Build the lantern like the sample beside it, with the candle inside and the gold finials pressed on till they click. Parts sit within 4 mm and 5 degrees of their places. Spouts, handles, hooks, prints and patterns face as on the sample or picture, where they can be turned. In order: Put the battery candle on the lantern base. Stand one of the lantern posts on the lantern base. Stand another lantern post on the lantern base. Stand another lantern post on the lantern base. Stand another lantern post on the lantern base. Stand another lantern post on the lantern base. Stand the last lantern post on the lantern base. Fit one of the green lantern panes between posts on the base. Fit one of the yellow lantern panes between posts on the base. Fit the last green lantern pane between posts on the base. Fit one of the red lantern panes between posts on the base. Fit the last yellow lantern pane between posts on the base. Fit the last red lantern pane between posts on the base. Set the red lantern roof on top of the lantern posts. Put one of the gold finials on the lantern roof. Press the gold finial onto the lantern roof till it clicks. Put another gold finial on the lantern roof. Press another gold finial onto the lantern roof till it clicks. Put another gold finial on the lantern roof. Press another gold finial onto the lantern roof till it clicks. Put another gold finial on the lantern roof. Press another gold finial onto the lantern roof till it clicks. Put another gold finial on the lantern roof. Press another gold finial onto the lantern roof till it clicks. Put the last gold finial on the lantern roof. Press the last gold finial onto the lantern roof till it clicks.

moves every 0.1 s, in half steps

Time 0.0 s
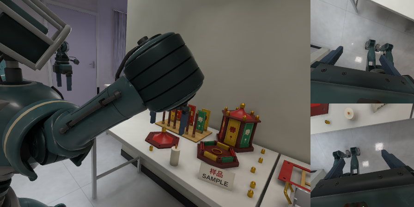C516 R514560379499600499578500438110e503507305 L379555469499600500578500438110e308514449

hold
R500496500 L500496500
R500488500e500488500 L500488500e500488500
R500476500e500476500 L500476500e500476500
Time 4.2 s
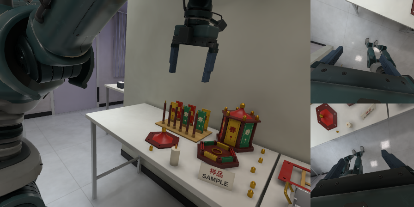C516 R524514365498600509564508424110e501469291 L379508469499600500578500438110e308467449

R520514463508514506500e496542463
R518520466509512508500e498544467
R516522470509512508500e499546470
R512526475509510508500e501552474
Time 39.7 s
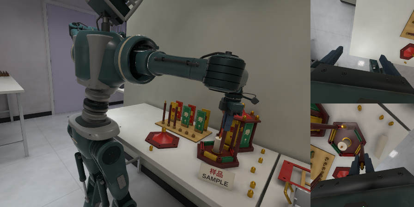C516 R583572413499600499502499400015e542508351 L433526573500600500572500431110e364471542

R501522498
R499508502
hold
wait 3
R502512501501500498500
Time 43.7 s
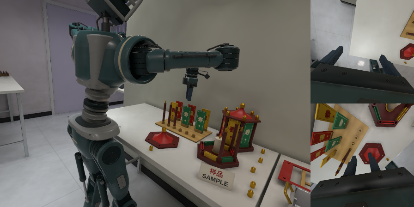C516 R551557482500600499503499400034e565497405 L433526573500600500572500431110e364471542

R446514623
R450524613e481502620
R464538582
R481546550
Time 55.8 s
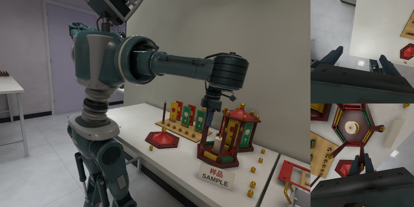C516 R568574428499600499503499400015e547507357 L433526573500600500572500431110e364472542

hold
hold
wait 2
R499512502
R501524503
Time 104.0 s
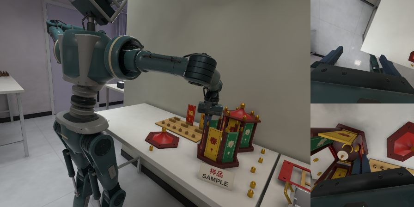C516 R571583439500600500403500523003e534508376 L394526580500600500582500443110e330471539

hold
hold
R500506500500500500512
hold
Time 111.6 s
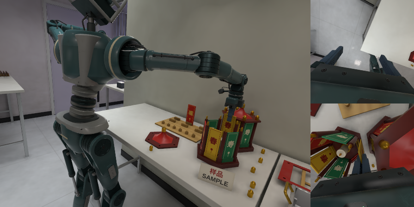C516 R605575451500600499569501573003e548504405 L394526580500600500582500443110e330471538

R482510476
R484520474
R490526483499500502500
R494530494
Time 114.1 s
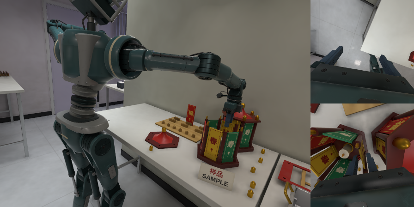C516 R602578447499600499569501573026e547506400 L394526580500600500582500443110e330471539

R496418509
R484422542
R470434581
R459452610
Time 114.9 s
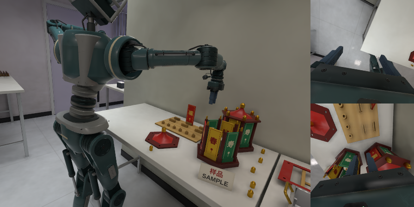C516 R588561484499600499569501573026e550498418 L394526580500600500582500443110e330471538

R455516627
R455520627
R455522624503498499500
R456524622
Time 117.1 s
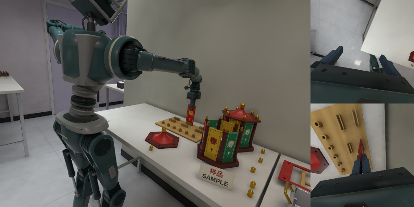C516 R572587526500600500568500573004e541512461 L394526580500600500582500443110e330471538

hold
hold
R500484500
R498460499
R496426495
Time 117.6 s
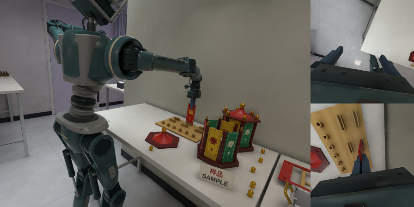C516 R572583526500600500568500573003e541510460 L394526580500600500582500443110e330471538

R491402489
R482386483
R477380477e512434460
R474378475e507432461
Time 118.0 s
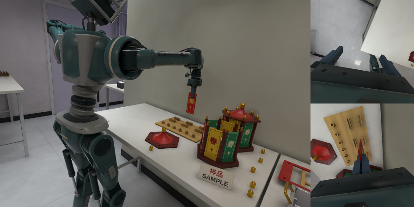C516 R569561523501600500568500573003e544497452 L394526580500600500582500443110e330471538

R472378474
R475382473
R476390474
R479410481
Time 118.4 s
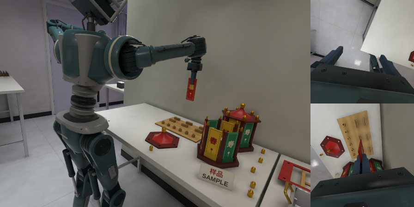C516 R564536518500600500568500573003e545486445 L394526580500600500582500443110e330471538

R486434485
R493460493
R498480496
R498494499
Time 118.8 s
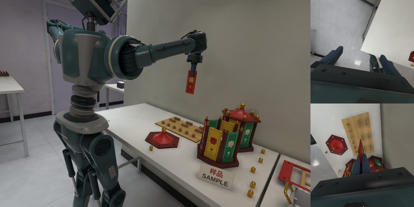C516 R562526515500600500568500573003e544482443 L394526580500600500582500443110e330471538

hold
hold
hold
B500499500
B500497500
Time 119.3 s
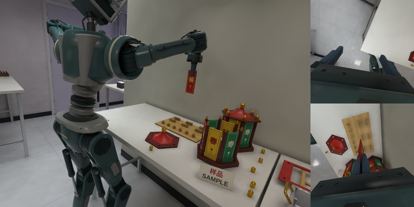C516 R562526515500600500568500573003e544482443 L394526580500600500582500443110e330471538

B499493500
B498490500
B498486500
B498483500
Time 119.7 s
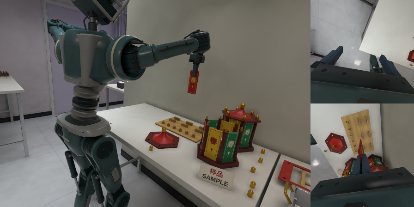C516 R565526512500600500568500573003e547482440 L397526577500600500582500443110e333471536

B497480500
B496477500
B496474500
B496472499
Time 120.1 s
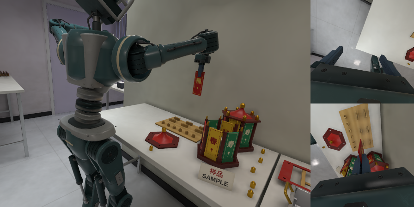C516 R572526505500600500568500573003e554482434 L405526569500600500582500443110e340471529

B495469499
B495467500
B495465500
B494464500
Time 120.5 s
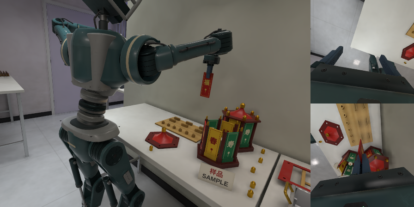C516 R583526495500600500569500573003e564482424 L415526560500600500582500442110e350471520

B494462500
B494461500
B494460499
B494460499
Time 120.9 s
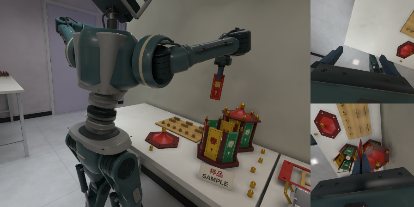C516 R595526483500600500569500573003e576482412 L428526548500600500582500442110e362471508

B494460500
B494460500
B494460500
B494461500
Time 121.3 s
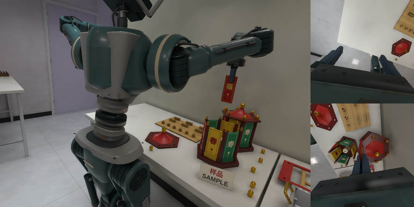C516 R607526471500600500569500573003e588482400 L440526536500600500582500442110e375471496

B494462500
B494464499
B495466499
B495467500
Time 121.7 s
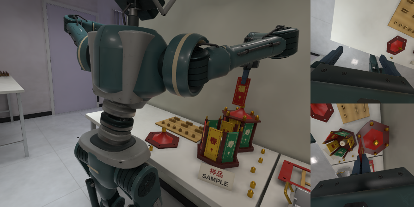C516 R619526460500600500569500573003e599482389 L451526525500600500582500442110e386471485

B495469500
B496471500
B496475500
B497477500
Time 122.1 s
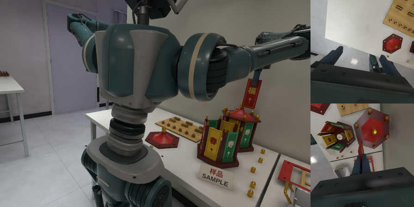C516 R627526452500600500569500573003e608482381 L460526517500600500582500442110e395471477

B497480500
B498483500
B498487500
B498491499
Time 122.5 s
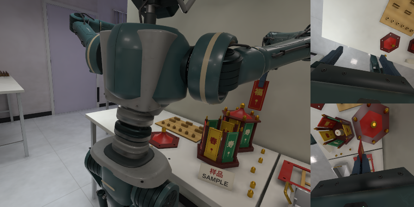C516 R632526447500600500569500573003e614482375 L465526512500600500582500442110e401471472

B499494500
hold
hold
hold
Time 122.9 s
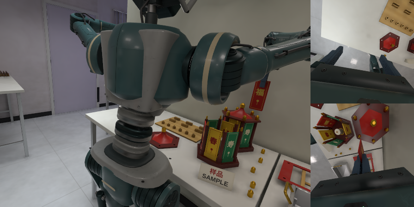C516 R633526447500600500569500573003e615482374 L465526512500600500582500442110e402471471

hold
hold
hold
hold
R488506489500494500500
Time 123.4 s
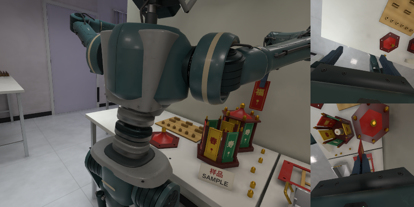C516 R633526447500600500569500573003e615482374 L465526512500600500582500442110e402471471

R477514477500484500500
R471526471500462500500
R470538470500442500500
R472550474500428500500
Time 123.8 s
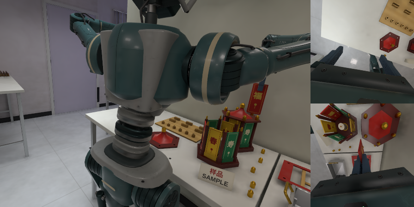C516 R627531441500600500548500588003e617484367 L465526512500600500582500442110e402471471

R475552476500422500500
R479554478500422500500
R480554479500422500500
R480554479500422500500
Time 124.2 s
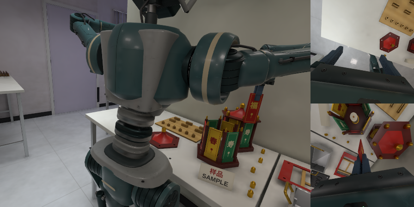C516 R623542436500600500493500600003e619490361 L465526512500600500582500442110e402471471

R482554480500422500500e505520479
R482556480498422499500e503514485
R483556482498420499500
R482556483499420502500
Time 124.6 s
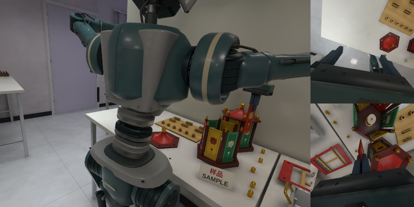C516 R619554432500600500440500580003e620494357 L465526512500600500582500442110e402471471

R484558484499422502500
R484558484500424500500
R481560485500428500500
R480558491500448500500
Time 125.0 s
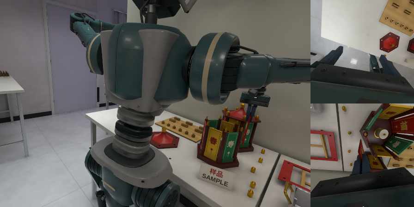C516 R615566429499600499407500537003e621500355 L465526512500600500582500442110e402471471

R481552497500472500500
R486536500500488500500
R490520500
R497508501
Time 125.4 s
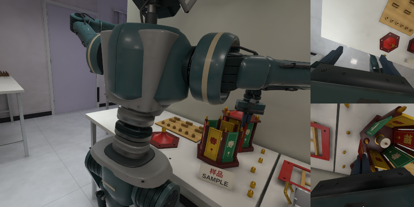C516 R612574428499600499403500524003e621503356 L465526512500600500582500442110e402471471

hold
R500500500
hold
hold
R487506505
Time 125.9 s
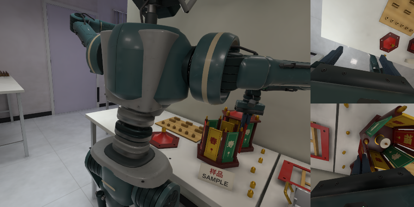C516 R612575428499600499403500524003e621503356 L465526512500600500582500442110e402471471

R473512511e499494519
R474520509e499498519
R484524506
R493530500
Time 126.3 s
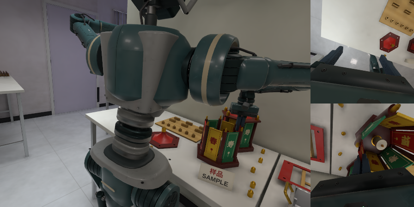C516 R607579430500600499403500524003e621503359 L465526512500600500582500442110e402471470

R498532499
R500528500
R500520500
R500510500
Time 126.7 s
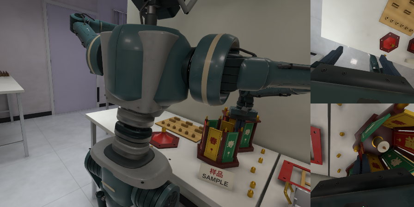C516 R607584430500600499403500524003e621505360 L465526512500600500582500442110e402471470

hold
hold
R500510500500500500512
hold
hold
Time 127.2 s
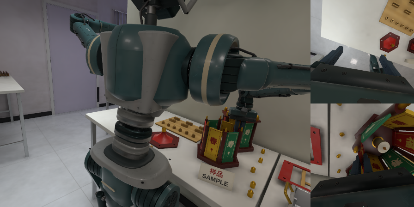C516 R607585429500600499403500524014e621506360 L465526512500600500582500442110e402471470

hold
R500498500
hold
hold
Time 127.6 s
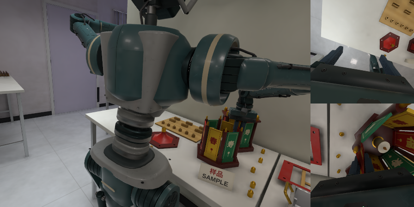C516 R607585430500600499403500524015e621506360 L465526512500600500582500442110e402471470

R500480500500500500511
R500458500
R499432502
R492422502500500500525
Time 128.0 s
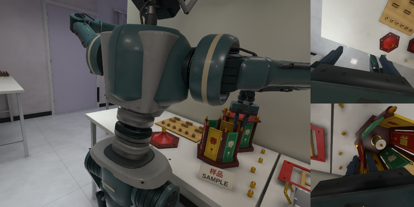C516 R607575430500600499403500524030e621503359 L465526512500600500582500442110e402471470

R458428512500506500500
R419446523500514500500
R391470533500524500500e492476565
R379492539500532500500e488480581
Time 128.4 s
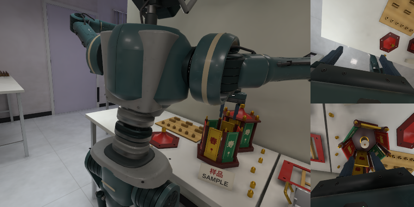C516 R589565435500600500407500536050e620498365 L465526512500600500582500442110e402471471

R378510545500534500500e481490596
R382520550499534502500
R385526555501536503500
R387532556502536501500
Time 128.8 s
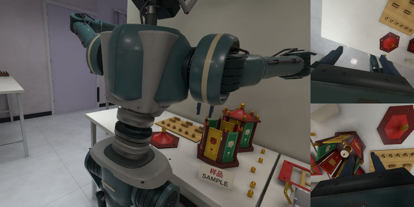C516 R564569445500600499419500558050e614497387 L465526512500600500582500442110e402471470

R388538555502536501500
R390540556500536500500
R390542556500534500500
R390542556502534501500
